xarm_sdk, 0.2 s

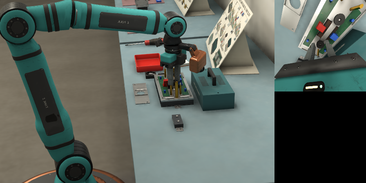R 481 -73 71, 0 0 -100, 90 45 0, 34. Base. Camera -269 -1447 782, 36 83 -43, 91 -42 -5
arm.set_servo_cartesian([481.1, -72.9, 70.9, 180.0, 0.0, 116.4])
arm.set_gripper_position(260)
base.move(0.0, 0.0, 0.0)

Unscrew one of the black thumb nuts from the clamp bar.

arm.set_servo_cartesian([481.1, -71.9, 70.9, 180.1, 0.0, 81.9])
base.move(0.0, 0.1, 0.0)
